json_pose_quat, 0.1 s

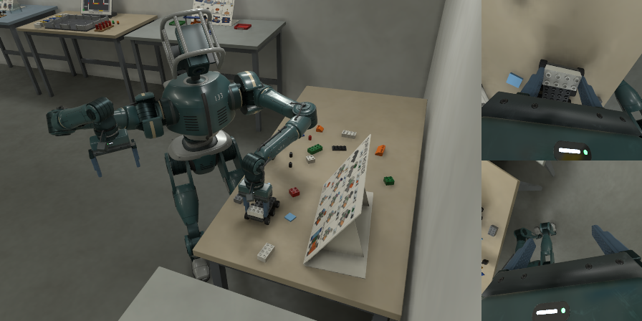R 369 -361 306, 0 0 -100, 0 -100 0, 110. L 484 57 52, 1 0 -100, -72 -70 -1, 63. Base. Camera 1444 -289 996, -78 25 -58, 35 93 -7
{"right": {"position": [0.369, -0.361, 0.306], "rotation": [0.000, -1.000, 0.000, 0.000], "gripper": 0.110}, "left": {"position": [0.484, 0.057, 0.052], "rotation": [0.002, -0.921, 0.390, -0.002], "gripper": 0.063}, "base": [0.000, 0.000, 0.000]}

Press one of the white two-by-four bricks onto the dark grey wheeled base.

{"left": {"position": [0.484, 0.057, 0.050], "gripper": 0.053}}
